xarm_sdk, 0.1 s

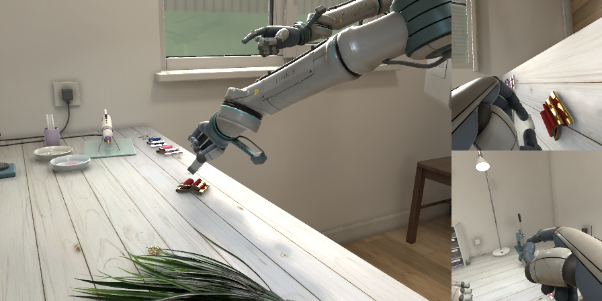R 537 -97 1040, 20 78 -59, 95 -1 31, 0, tips 33 78 95, 29 110 115, 5 29 74, -8 26 68, -19 28 65. L 649 216 805, 69 3 -72, -6 100 -1, 1, tips 17 -29 104, 19 -57 104, 7 -34 79, -8 -30 72, -17 -31 63. Camera 379 1056 1080, 22 -94 -26, -97 -23 0
right.set_servo_cartesian([536.9, -97.0, 1039.6, 152.5, -48.1, 110.4])
right.set_gripper_position(0)
right.move_thumb(33.1, 78.3, 94.8)
right.move_index(28.9, 109.9, 115.4)
right.move_middle(5.4, 28.7, 74.2)
right.move_ring(-8.1, 26.2, 68.0)
right.move_little(-19.1, 28.4, 64.6)
left.set_servo_cartesian([648.5, 215.6, 804.5, -179.5, 44.1, -176.4])
left.set_gripper_position(13)
left.move_thumb(17.3, -29.0, 104.2)
left.move_index(19.1, -57.0, 103.7)
left.move_middle(6.8, -33.8, 78.8)
left.move_ring(-8.4, -29.9, 71.8)
left.move_little(-16.9, -31.2, 63.4)

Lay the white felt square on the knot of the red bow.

right.set_servo_cartesian([537.0, -96.9, 1039.5, 152.5, -48.2, 110.4])
right.move_thumb(32.8, 77.6, 94.7)
right.move_index(29.0, 110.7, 115.5)
right.move_middle(5.3, 29.2, 74.4)
right.move_ring(-8.5, 26.4, 67.9)
right.move_little(-18.2, 28.6, 64.2)
left.set_servo_cartesian([650.2, 206.2, 804.1, -178.8, 44.2, -180.4])
left.set_gripper_position(1)
left.move_thumb(17.2, -30.1, 103.8)
left.move_index(20.0, -53.2, 101.7)
left.move_middle(6.7, -33.9, 79.0)
left.move_ring(-8.4, -29.9, 69.9)
left.move_little(-16.3, -31.4, 64.1)
